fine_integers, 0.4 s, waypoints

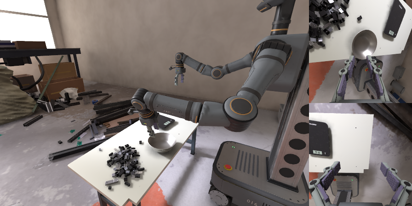R 641 -216 247, 0 0 -100, 0 -100 0, 106. L 471 430 170, 9 -47 -88, 15 -86 48, 34. Camera 113 950 553, 53 -77 -35, -83 -56 -2
64137,-21611,24712,31394,0,-23,10596,47091,43038,17032,26300,2263,630,3440

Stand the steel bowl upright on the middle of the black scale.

64072,-21612,20538,31405,-1,-16,10597,47046,43047,12868,26302,2261,619,3440
